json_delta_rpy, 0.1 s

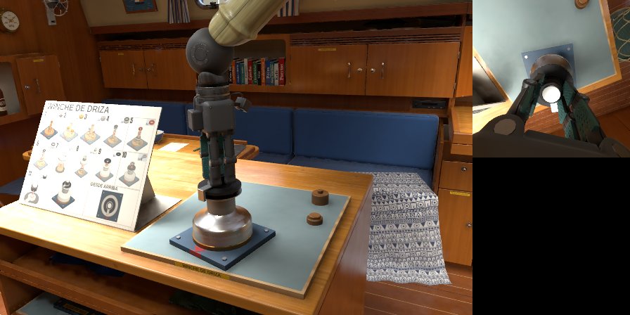R 839 -79 167, 0 0 -100, -78 62 0, 36. Base. Camera 446 522 435, 48 -82 -32, -87 -49 -5

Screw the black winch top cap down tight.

{"arm": {"rotation": {"roll": 0.0, "pitch": 0.0, "yaw": -0.2}, "grip": 0.51}}
